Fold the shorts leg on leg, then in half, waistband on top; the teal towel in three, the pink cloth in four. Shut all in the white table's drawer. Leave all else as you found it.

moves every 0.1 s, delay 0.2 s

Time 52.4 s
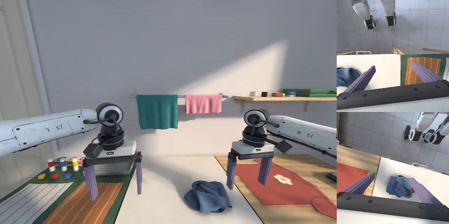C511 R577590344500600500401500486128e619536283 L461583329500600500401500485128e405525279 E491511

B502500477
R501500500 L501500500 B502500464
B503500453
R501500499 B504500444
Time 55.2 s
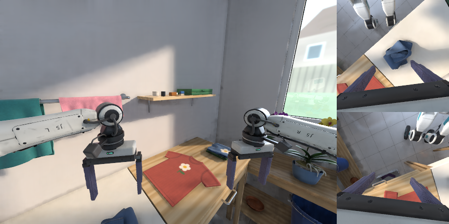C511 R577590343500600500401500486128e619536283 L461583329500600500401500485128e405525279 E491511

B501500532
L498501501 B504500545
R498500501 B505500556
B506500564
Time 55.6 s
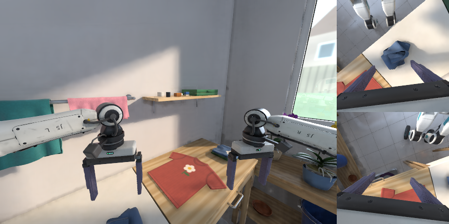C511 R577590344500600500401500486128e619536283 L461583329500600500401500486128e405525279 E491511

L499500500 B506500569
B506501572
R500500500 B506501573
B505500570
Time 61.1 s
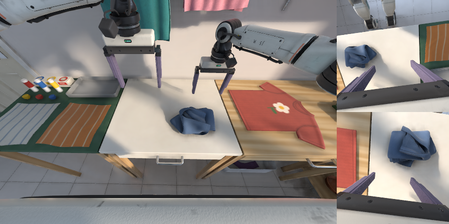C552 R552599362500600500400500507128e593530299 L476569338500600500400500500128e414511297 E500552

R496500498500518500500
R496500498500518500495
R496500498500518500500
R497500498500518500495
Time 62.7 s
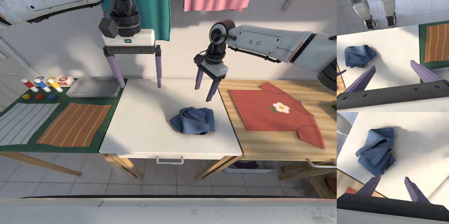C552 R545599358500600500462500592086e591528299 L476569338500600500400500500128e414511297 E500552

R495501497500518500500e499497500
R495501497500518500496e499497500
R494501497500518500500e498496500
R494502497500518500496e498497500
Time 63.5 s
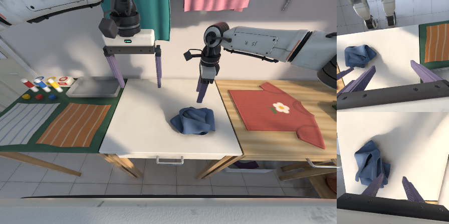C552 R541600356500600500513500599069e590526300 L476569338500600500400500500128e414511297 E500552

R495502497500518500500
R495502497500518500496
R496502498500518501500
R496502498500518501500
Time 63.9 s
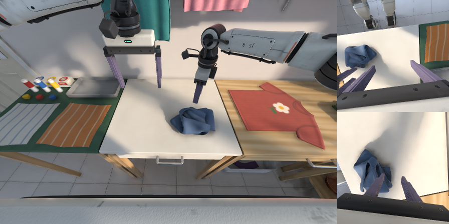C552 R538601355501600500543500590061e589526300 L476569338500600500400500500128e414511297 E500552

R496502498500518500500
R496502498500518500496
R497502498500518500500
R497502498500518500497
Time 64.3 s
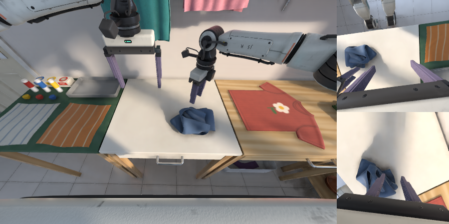C552 R536602354500600500566500575057e589527300 L476569338500600500400500500128e414511297 E500552

R497502498500518500500
R497502498500518500500
R497503498500518500500
R497503498500518500495
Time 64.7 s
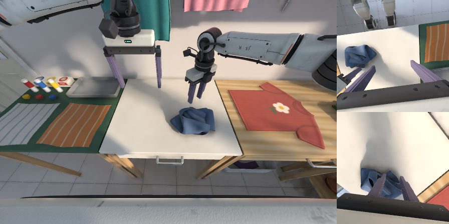C552 R535603353500600500582500557050e588527301 L476569338500600500400500500128e414511297 E500552

R497503498500518500500
R497503498500518500500
R498503499500518500500e498496500
R498503499500518500496
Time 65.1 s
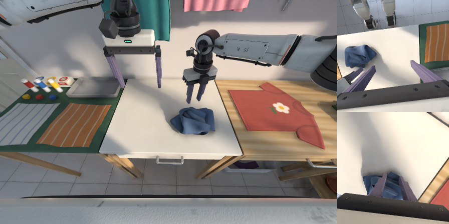C552 R534604352500600500596500529045e588527301 L476569338500600500400500500128e414511297 E500552

R498503499500518500500
R498503499500518500497
R498503499500518500500
R498503499500517500500
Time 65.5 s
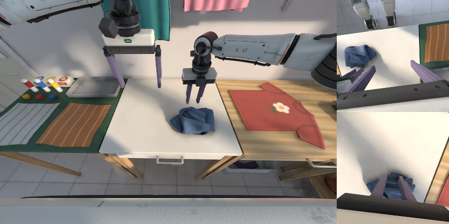C552 R533605351500600500600500501041e587526301 L476569338500600500400500500128e414511297 E500552

R499502499500511500500
hold
hold
R501508500
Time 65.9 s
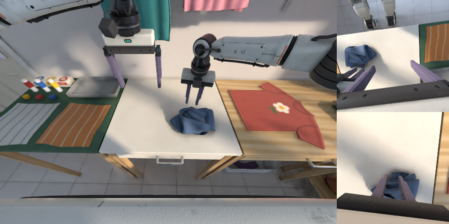C552 R532607351500600500598500478038e587526301 L476569338500600500400500500128e414511297 E500552

R501515501
R501518501
R501516501
R501514500
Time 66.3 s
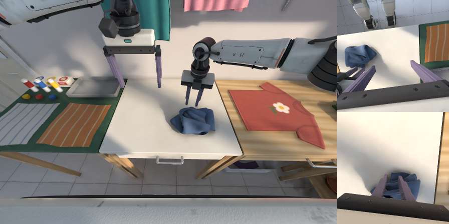C552 R532610351500600500597500478038e586528301 L476569338500600500400500500128e414511297 E500552

R500513500
R500511501
R500510501
R500509500
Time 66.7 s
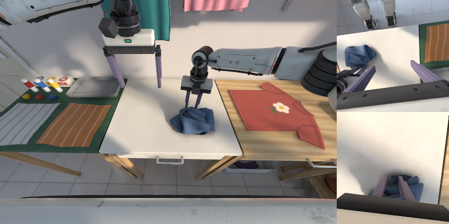C552 R533616351500600500597500478038e586531302 L476569338500600500400500500128e414511297 E500552

R500507499
R500505499
R500504499
R500503500
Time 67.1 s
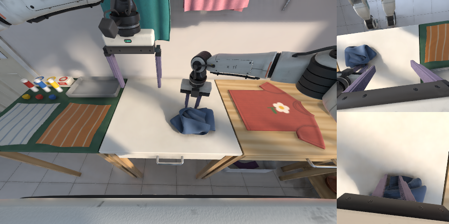C552 R532620351500600500598500478038e585533302 L476569338500600500400500500128e414511297 E500552

hold
hold
R501501500500500500494
hold
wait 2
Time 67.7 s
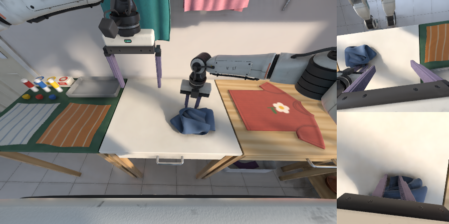C552 R533621351500600500598500478038e585533302 L476569338500600500400500500128e414511297 E500552

hold
hold
R499501500500500500493
hold
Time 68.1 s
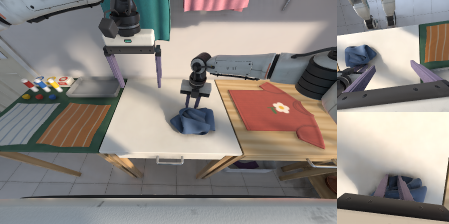C552 R533621351500600500598500478032e586533302 L476569338500600500400500500128e414511297 E500552

hold
R500501500500500501493
hold
hold
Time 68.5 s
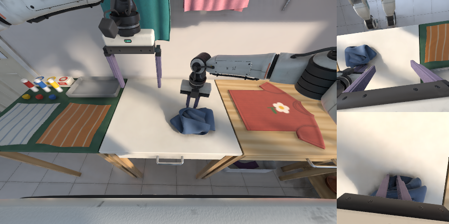C552 R533621351501600500598499478019e585533302 L476569338500600500400500500128e414511297 E500552

hold
R499501500500500500493
hold
hold
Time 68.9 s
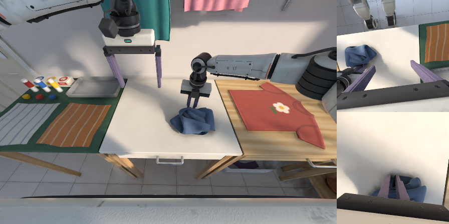C552 R533621351500600500598500478019e586534302 L476569338500600500400500500128e414511297 E500552

hold
R500501500500500500496
hold
hold
hold
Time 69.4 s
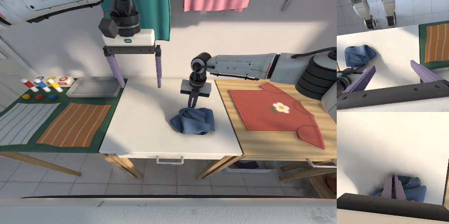C552 R533621351500600500597500478007e586533302 L476569338500600500400500500128e414511297 E500552

R499501500500500500495
hold
hold
hold
hold
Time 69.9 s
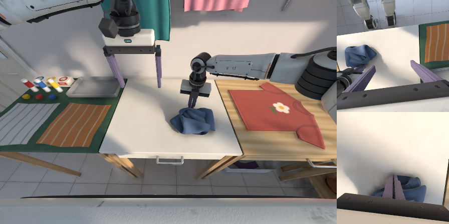C552 R533621351500600500597500478003e585533302 L476569338500600500400500500128e414511297 E500552

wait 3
R500495501501497501500 L495500499498497498500
R500489502502495502500 L491500498497493497496
R500485503502495502500 L489500498496492496500
R500484503502495502500 L490499497496492496494
R499484503502494502500 L490499497496492496500
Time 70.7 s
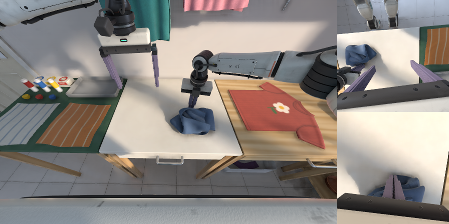C552 R533619352499600501598501482003e587532301 L474569338502600498400502495128e412512297 E500552

R499483502502494502500 L490499497496492497500
R499482502502495502500 L490499498496493497500
R500483501502495502500 L491499498496493496495
R500483501502494501500 L492499498496492496500
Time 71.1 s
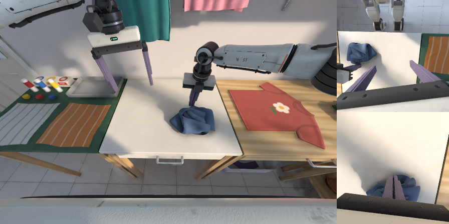C552 R532611353495600505599505491003e590529300 L469569337509599492402508481122e407514295 E500552

R499482501502494501500 L492498498496492496500
R499481500502495502500 L492498498496492496500
R500481500502494502500 L493498498496492497497
R499480501503492502500 L494498498496493497500
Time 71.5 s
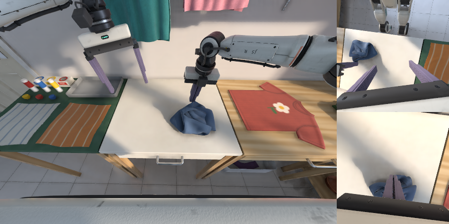C552 R532603353493599508600507499003e592526299 L465568336517598488406513469117e402516293 E500552

R499480500504491503500 L494498498496493496500
R498478499504490504500 L494498498496492496500
R498478498504489504500 L494497498496492496497
R498477496504489503500 L494497498497492497500
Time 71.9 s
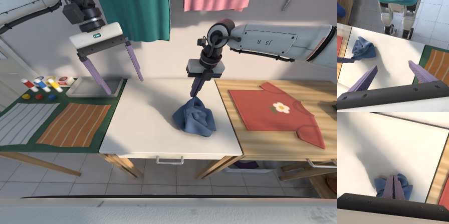C552 R532594353488599512599511512003e596523297 L463567335524596484411515458114e398517291 E500552

R498476496504490503500e510490492 L494497498496492497500
R498476495503490503500 L495496498496493496500
R498476494503489503500 L494496499496493496497
R498475494504489504500 L495496499496493496500
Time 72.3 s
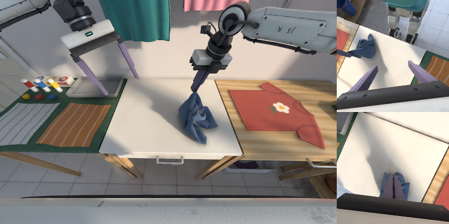C552 R531584352481597516595514528003e601520293 L460565334531593482417517446111e395518289 E500552

R498475493504490504500 L495496498496492496500
R497475493504490503500 L496496498496492496500
R497475493504489503500 L496496499497492497497
R498475493504489503500 L496496499497492497500
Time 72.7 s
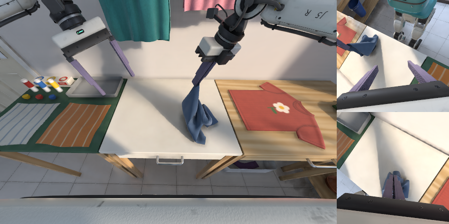C552 R530573349473595518588517544003e605517290 L458564334539590481425518436108e391520286 E500552

R498475493504490504500 L497495499496493496500
R497475492504490504500 L497496499496493496500e494499494
R497476493504489503500 L498496499496492496497
R497476494504489503500 L498495499496492496500
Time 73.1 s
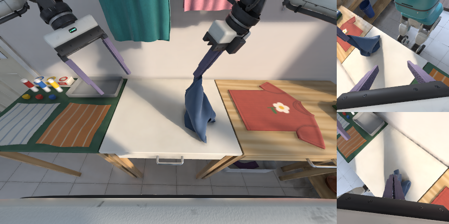C552 R529562346465592519579518559003e609516287 L456562333546587481434519427105e388521284 E500552

R498477494504490503500 L498496500496493496500
R498478494503490504500 L499496500496493496500
R497478494504489504500 L499496499496492496500
R497478495504489503500 L499496499496492497500
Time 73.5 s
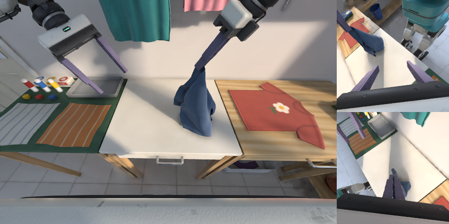C552 R528552343458589519568517572003e611515285 L456560333553583481444517419102e386521281 E500552

R497478494504490503500 L500496500496492496496
R497478494504490503500e501494497 L500496500496492496500
R497478494504490503500 L499496499496492496495
R497478495504490503500 L499496499497492496500
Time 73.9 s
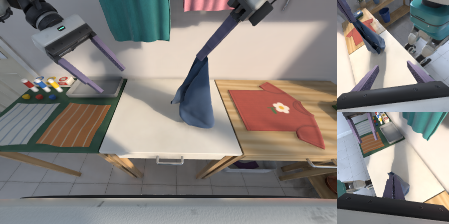C552 R527542340451585517555515582003e612514284 L455558333560578483456515411102e383523278 E500552

R497479495504490504500 L500497500496492496500
R496479494504489504500 L500496500496493496500
R497479494504490503500 L500496500496493496497
R497479494504490503500 L500496500496492496500
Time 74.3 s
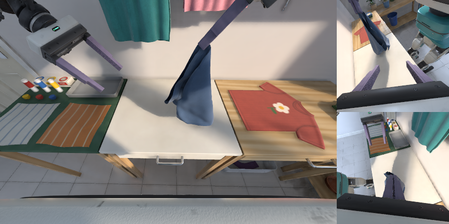C552 R525533338444582514540512591003e612512283 L455557333566574487468512406097e380524275 E500552

R496479494504490503500 L500496500496492496500
R496480494504489503500 L500496500496492497500
R497480495504490503500 L500496501496492496497
R497480494504490504500 L500495501496492496500
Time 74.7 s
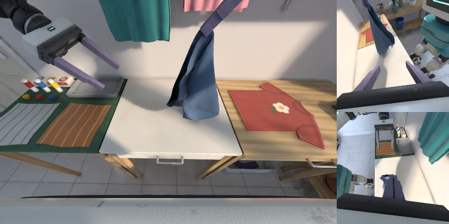C552 R524523335439578510525508596003e610511284 L455555333572569490480507402094e378525272 E500552

R496480494504490504500 L500496500496492496500
R497480494504490503500 L500496500497493496500
R497482495504490503500 L500496501497493496500
R498489497502494502500
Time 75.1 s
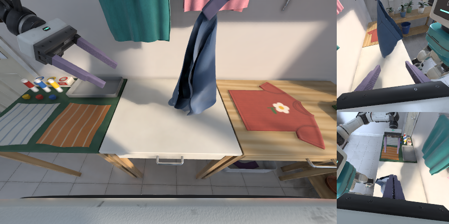C552 R522515333434575505510503599003e608510285 L455553333576564496492502400091e375526269 E500552

R499496499
L500500500500500500500
L500500500
hold
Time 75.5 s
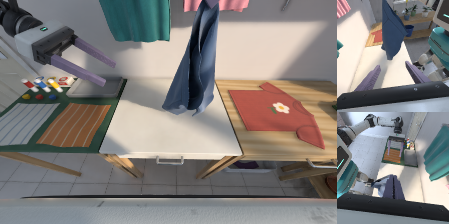C552 R522511332432573502502500600003e606509286 L455552333578562498497500400091e374527267 E500552

E500494
E500474
E500448
E500430
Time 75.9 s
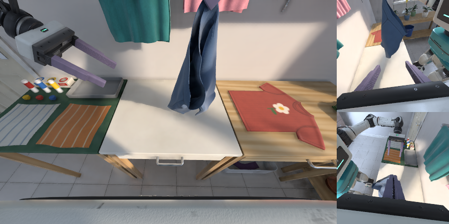C551 R521511331432573502503500600003e606509286 L455553333578562498497500400091e374527266 E500551

E500435
E500457
hold
hold
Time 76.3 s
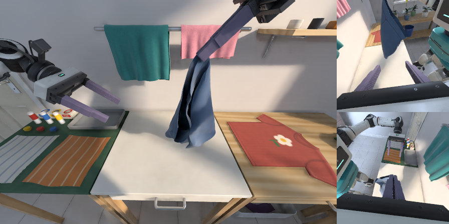C536 R522516328432573502503500600003e606514283 L455557330578562498497500400091e374532264 E500536

hold
hold
hold
hold
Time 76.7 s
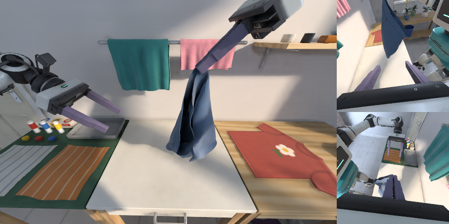C533 R522517328432573502503500600003e606515283 L455558330578562498497500400091e374533263 E500533

hold
hold
hold
hold
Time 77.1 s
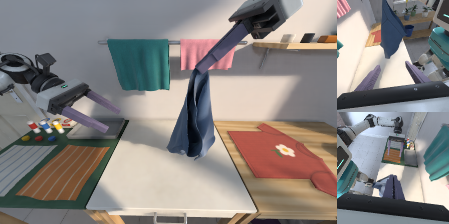C533 R522517328432573502503500600003e606515283 L455558330578562498497500400091e374533263 E500533

hold
hold
hold
hold
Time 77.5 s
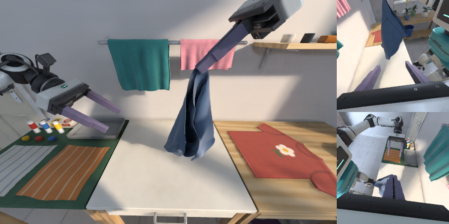C533 R522517328432573502503500600003e606515283 L455558330578562498497500400091e374533263 E500533

hold
hold
hold
hold
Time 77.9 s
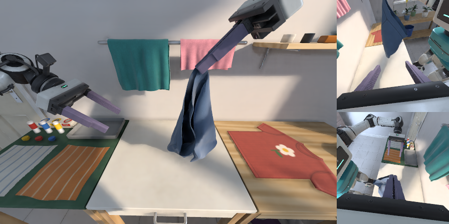C533 R522517328432573502503500600003e606515283 L455558330578562498497500400091e374533263 E500533

hold
hold
hold
hold
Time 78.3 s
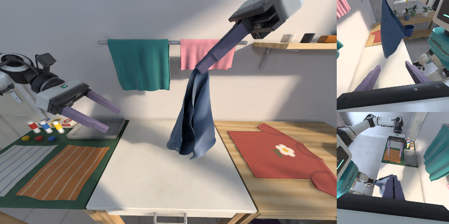C533 R522517328432573502503500600003e606515283 L455558330578562498497500400091e374533263 E500533

hold
hold
hold
hold
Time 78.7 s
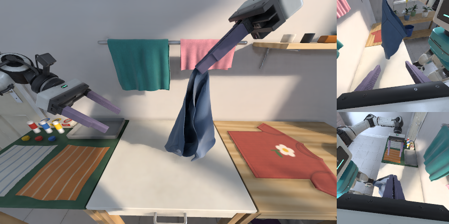C533 R522517328432573502503500600003e606515283 L455558330578562498497500400091e374533263 E500533

hold
hold
hold
hold
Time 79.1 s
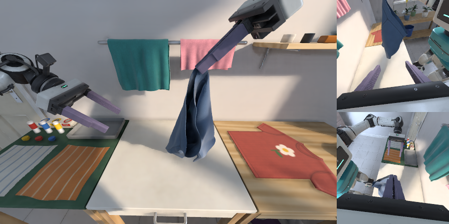C533 R522517328432573502503500600003e606515283 L455558330578562498497500400091e374533263 E500533

hold
hold
hold
hold
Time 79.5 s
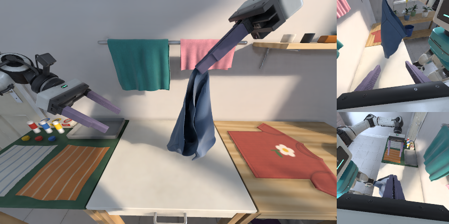C533 R522517328432573502503500600003e606515283 L455558330578562498497500400091e374533263 E500533

hold
hold
hold
hold
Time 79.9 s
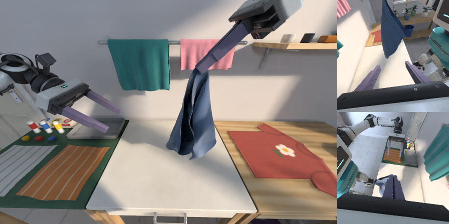C533 R522517328432573502503500600003e606515283 L455558330578562498497500400091e374533263 E500533

hold
hold
hold
hold
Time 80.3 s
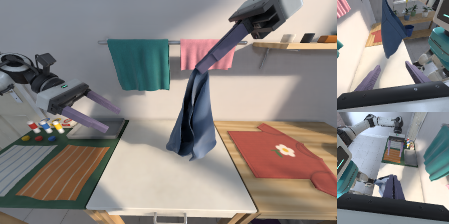C533 R522517328432573502503500600003e606515283 L455558330578562498497500400091e374533263 E500533

hold
hold
hold
hold
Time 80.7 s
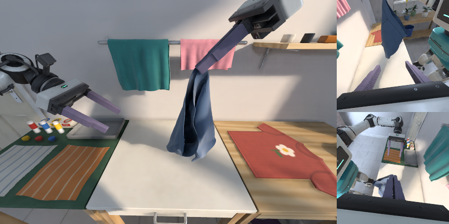C533 R522517328432573502503500600003e606515283 L455558330578562498497500400091e374533263 E500533

hold
hold
hold
hold
